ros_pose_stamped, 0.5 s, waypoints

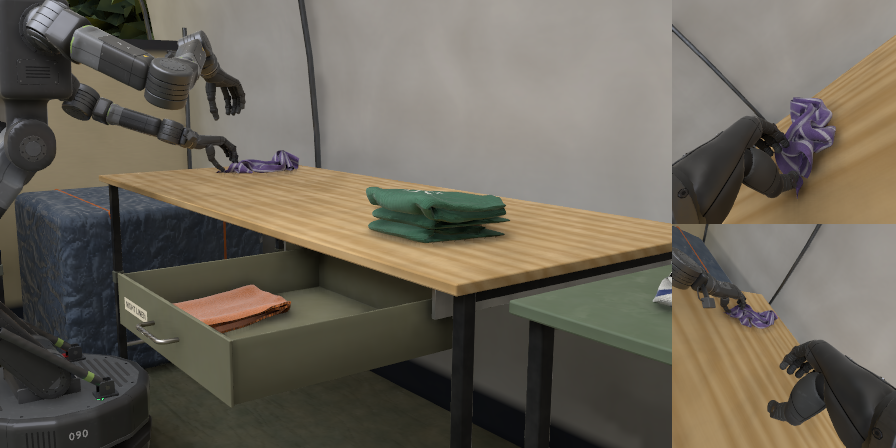R 478 -144 989, 15 9 -98, 85 50 17, 50, tips 15 14 124, 21 79 125, 4 80 125, -13 80 121, -28 82 109. L 648 204 808, 52 0 -86, -86 -1 -52, 38, tips 15 -22 124, 21 -75 126, 4 -74 126, -12 -75 121, -28 -77 109. Base. Camera -432 -2130 1062, 53 83 -18, 84 -54 0
right_pose: {position: {x: 0.4776, y: -0.1441, z: 0.9894}, orientation: {x: 0.497, y: 0.864, z: 0.075, w: 0.044}}
right_gripper: {position: 0.0501}
right_thumb: {thumb_x: 0.0152, thumb_y: 0.0142, thumb_z: 0.1242}
right_index: {index_x: 0.0210, index_y: 0.0791, index_z: 0.1253}
right_middle: {middle_x: 0.0040, middle_y: 0.0795, middle_z: 0.1252}
right_ring: {ring_x: -0.0128, ring_y: 0.0800, ring_z: 0.1213}
right_little: {little_x: -0.0279, little_y: 0.0818, little_z: 0.1094}
left_pose: {position: {x: 0.6484, y: 0.2040, z: 0.8077}, orientation: {x: -0.684, y: 0.678, z: -0.190, w: 0.189}}
left_gripper: {position: 0.0375}
left_thumb: {thumb_x: 0.0152, thumb_y: -0.0219, thumb_z: 0.1242}
left_index: {index_x: 0.0214, index_y: -0.0746, index_z: 0.1256}
left_middle: {middle_x: 0.0038, middle_y: -0.0742, middle_z: 0.1257}
left_ring: {ring_x: -0.0125, ring_y: -0.0750, ring_z: 0.1214}
left_little: {little_x: -0.0275, little_y: -0.0771, little_z: 0.1091}
base: {forward: 0.0000, left: 0.0000, turn_left: 0.000}

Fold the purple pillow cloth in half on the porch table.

right_pose: {position: {x: 0.4777, y: -0.1441, z: 0.9893}, orientation: {x: 0.497, y: 0.864, z: 0.075, w: 0.044}}
right_gripper: {position: 0.0499}
right_index: {index_x: 0.0210, index_y: 0.0793, index_z: 0.1253}
right_middle: {middle_x: 0.0040, middle_y: 0.0789, middle_z: 0.1251}
right_ring: {ring_x: -0.0128, ring_y: 0.0802, ring_z: 0.1214}
right_little: {little_x: -0.0278, little_y: 0.0820, little_z: 0.1094}
left_pose: {position: {x: 0.6220, y: 0.2072, z: 0.8057}, orientation: {x: -0.684, y: 0.678, z: -0.190, w: 0.188}}
left_gripper: {position: 0.0454}
left_thumb: {thumb_x: 0.0149, thumb_y: -0.0145, thumb_z: 0.1253}
left_index: {index_x: 0.0218, index_y: -0.0750, index_z: 0.1257}
left_middle: {middle_x: 0.0037, middle_y: -0.0741, middle_z: 0.1257}
left_ring: {ring_x: -0.0125, ring_y: -0.0751, ring_z: 0.1214}
left_little: {little_x: -0.0271, little_y: -0.0764, little_z: 0.1089}
base: {forward: 0.0000, left: -0.0001, turn_left: 0.000}
